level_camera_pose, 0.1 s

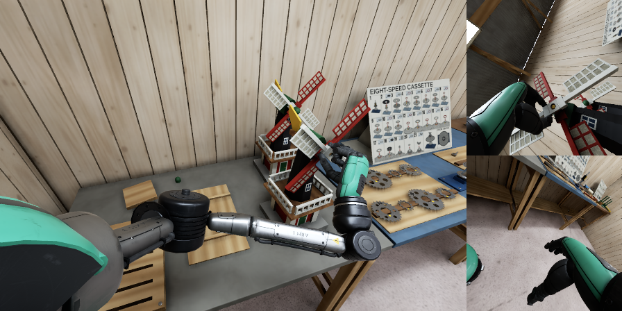R 446 675 -208, 0 100 1, 48 -1 88, 96, tips 15 -12 123, 21 106 124, 4 106 125, -13 107 122, -28 104 102. L 234 289 426, -36 -2 93, -64 73 -23, 9, tips 15 -30 124, 15 -63 126, 6 -45 62, -10 -43 56, -22 -42 51. Base. Head 29 34. Camera 1466, 0 57 82, 100 1 0
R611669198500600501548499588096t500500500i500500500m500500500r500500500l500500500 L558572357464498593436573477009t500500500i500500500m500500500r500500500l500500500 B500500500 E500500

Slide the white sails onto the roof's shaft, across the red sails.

L559572355464498593436573477000t503478492i504522492
